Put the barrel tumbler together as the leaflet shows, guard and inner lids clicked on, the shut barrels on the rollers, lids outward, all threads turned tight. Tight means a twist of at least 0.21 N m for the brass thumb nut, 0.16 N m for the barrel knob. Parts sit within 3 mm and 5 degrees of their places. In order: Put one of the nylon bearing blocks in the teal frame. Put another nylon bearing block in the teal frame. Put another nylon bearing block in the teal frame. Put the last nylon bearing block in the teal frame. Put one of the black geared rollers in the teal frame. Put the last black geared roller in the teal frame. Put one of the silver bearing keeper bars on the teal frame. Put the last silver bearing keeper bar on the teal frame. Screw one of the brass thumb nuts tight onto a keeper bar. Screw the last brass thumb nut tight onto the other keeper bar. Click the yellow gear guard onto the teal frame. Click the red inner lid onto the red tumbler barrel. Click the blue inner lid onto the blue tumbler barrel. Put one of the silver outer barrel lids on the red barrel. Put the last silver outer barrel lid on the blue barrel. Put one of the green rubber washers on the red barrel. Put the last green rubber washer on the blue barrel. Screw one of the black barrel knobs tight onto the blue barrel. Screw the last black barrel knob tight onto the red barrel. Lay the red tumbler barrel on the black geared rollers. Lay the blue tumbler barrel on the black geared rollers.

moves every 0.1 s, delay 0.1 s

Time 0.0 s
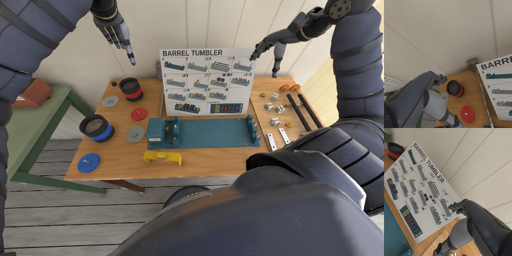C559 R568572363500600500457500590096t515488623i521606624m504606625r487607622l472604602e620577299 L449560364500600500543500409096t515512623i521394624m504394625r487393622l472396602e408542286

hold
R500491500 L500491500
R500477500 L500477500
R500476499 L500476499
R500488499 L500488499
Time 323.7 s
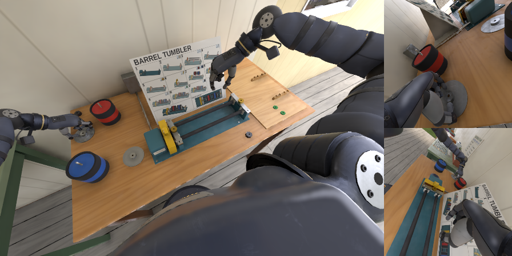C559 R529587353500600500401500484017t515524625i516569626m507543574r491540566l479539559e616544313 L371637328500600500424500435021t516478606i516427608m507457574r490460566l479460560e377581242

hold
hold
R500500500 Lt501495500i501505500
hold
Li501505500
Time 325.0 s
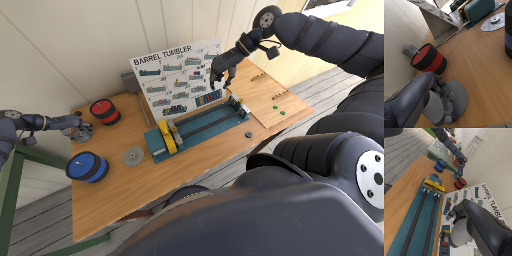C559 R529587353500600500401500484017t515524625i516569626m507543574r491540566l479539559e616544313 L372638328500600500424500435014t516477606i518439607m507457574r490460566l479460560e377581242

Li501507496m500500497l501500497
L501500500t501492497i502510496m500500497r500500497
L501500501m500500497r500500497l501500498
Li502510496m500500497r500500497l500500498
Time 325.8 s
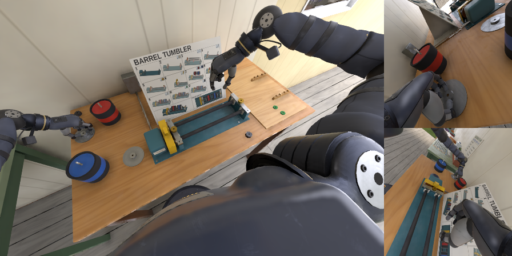C559 R529587353500600500401500484017t515524625i516569626m507543574r491540566l479539559e616544314 L372638328500600500424500435010t517472607i519437608m507457567r491460559l479460554e377581242

L500473501
L502463502t500494497m500499498r499499499l500499498
L505458505
L509456509
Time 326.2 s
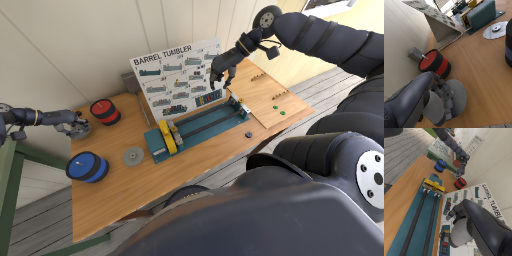C559 R529587353500600500401500484017t515524625i516569626m507543574r491540566l479539559e616544313 L372627329500600500424500435010t517471607i519437608m507456564r490459557l479460552e376578241

L514459514i501511495m500499499r500499499l500499499
L519463519e502485515
R500500500 L523469523e504484520
L528476528
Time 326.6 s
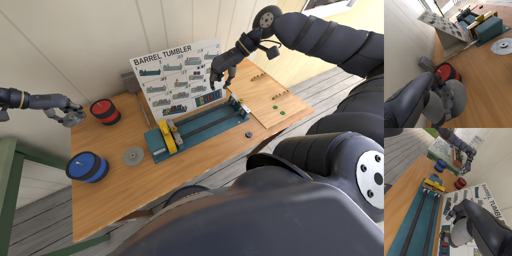C559 R529587353500600500401500484017t515524625i516569626m507543574r491540566l479539559e616544313 L378610334500600500424500435010t517471607i518437608m507455563r490458556l478459551e375571246

L530485531
L532494532
L527502527
L517508517
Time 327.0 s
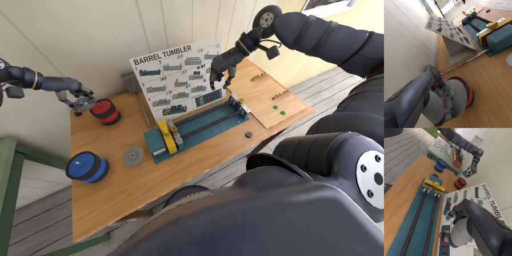C559 R529587353500600500401500484017t515524625i516569626m507543574r491540566l479539559e616544313 L391603347500600499424500435010t517471607i518437608m507455562r490458556l478458551e381568258

L508508508
L503504502501500500500
L500501500
L500500500
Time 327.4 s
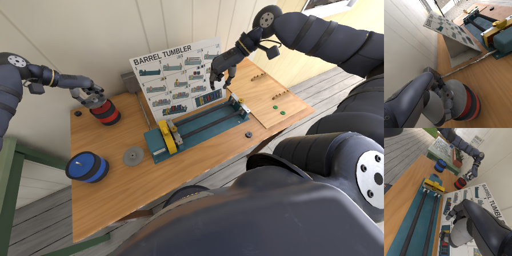C559 R529587353500600500401500484017t515524625i516569626m507543574r491540566l479539559e616544313 L396605352500600499424500435010t517471607i518437608m507455562r490458556l478458551e384569262

hold
L501500500
hold
hold
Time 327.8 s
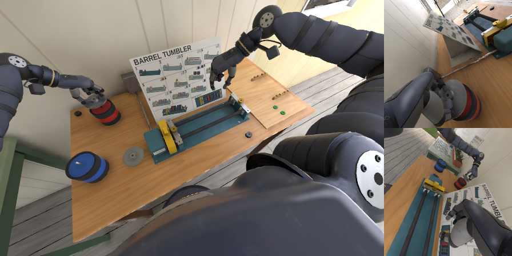C559 R529587353500600500401500484017t515524625i516569626m507543574r491540566l479539559e616544313 L396606352500600500424500435010t517471607i518437608m507455562r490458556l478458551e384569262

L500505500
L500510501
L500509501
L500505500
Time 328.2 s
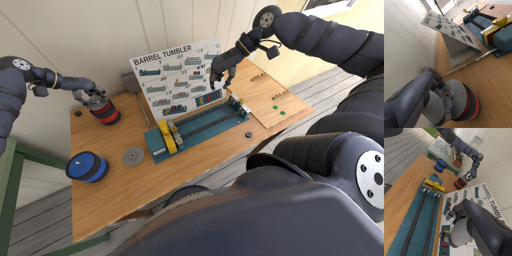C559 R529587353500600500401500484017t515524625i516569626m507543574r491540566l479539559e616544313 L396608353500600500424500435010t517471607i518437608m507455562r490458556l478458551e384570262

L500503500
L500502500
L500501500
hold
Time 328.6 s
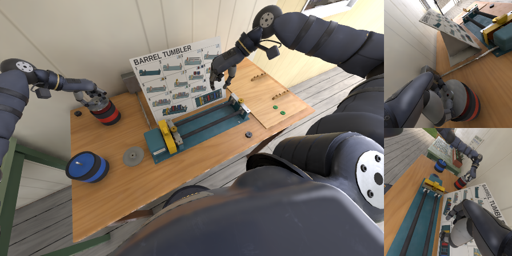C559 R529587353500600500401500484017t515524625i516569626m507543574r491540566l479539559e616544313 L396610353500600500424500435010t517471607i518437608m507455562r490458556l478458551e384571263

L500500500
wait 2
L500503500
L500507500
L500509500
L500508500
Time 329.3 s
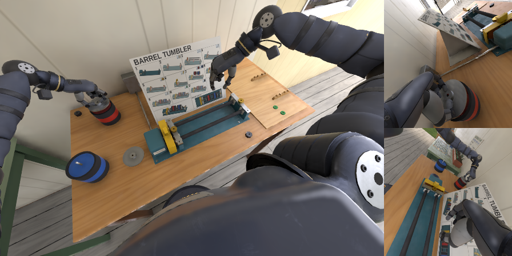C559 R529587353500600500401500484017t515524625i516569626m507543574r491540566l479539559e616544313 L396611353500600500424500435010t517471607i518437608m507455562r490458556l478458551e385571262

L501508500
L501507500
L500504500
hold
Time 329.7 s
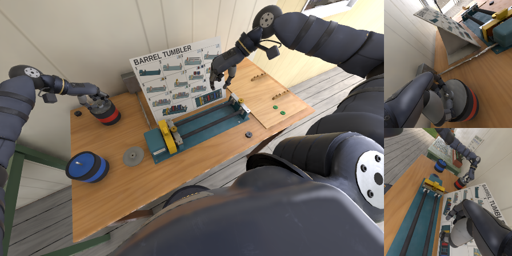C559 R529587353500600500401500484017t515524625i516569626m507543574r491540566l479539559e616544313 L396615353500600500424500435010t517471607i518437608m507455562r490458556l478458551e385573262

hold
L500502500499500500500t499496498i501508496
L500501500t500498499i501503499
Lt500501500i500499500
Lt500503500i500498500
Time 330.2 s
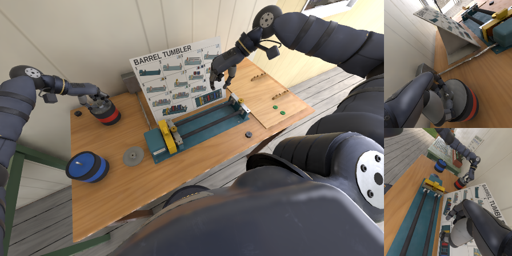C559 R529587353500600500401500484017t515524625i516569626m507543574r491540566l479539559e616544314 L396615353500600499424500435011t517472607i518437608m507455562r490458556l478458551e385573263

Lt499504501i499497500
Lt499505501i499496500
Lt500508501i499490500m500501505r500500503l500501503
Lt500508501i499490500m500502507r500501504
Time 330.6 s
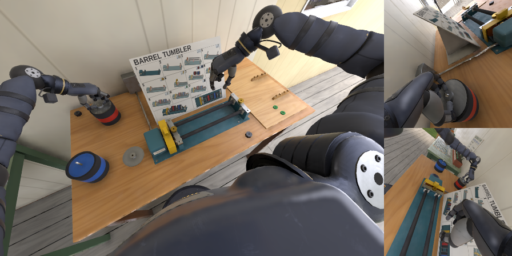C559 R529587353500600500401500484017t515524625i516569626m507543574r491540566l479539559e616544314 L396615353500600499424500435017t516476607i517433608m507455563r490458556l478458551e385573263

L499501499t500506500m500501508r500502507l501502506
Lt500504499i499496500m500500506r500500504l501501503
Lt500499499i499500500m500500505r500501506l501501505
Lt500496498i500504499m500500502r500501503
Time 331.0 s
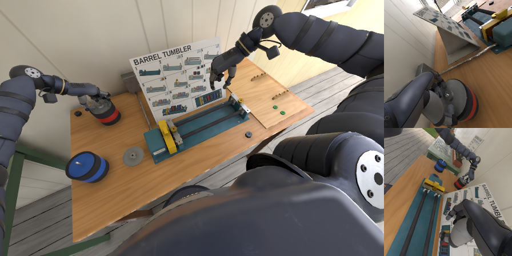C559 R529587353500600500401500484017t515524625i516569626m507543574r491540566l479539559e616544314 L396615353500600499424500435027t516483607i516424607m507456572r490459563l479461556e385573263

L499500500t500491498i501508498m500500498r500500499l500499500
Lt501490498i502510497r500500497l501500497
L500496500t501492499i501507498m500500497r500500497l501500497
L500484500t500504501i499496502m500500503r500500502l500500502
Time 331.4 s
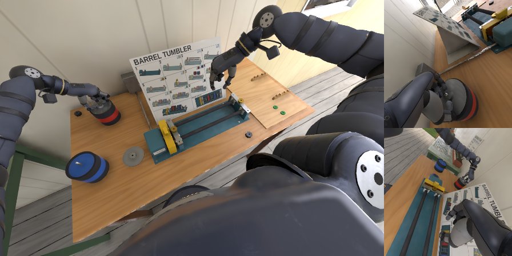C559 R529587353500600500401500484017t515524625i516569626m507543574r491540566l479539559e616544313 L396615353500600499424500435013t517473605i518433605m507456571r490460563l479460556e385573262

L502474497t500507502r500500502
L514479484r500500502e487495483
L525491470r500500502l500500501e481502469
L529502461
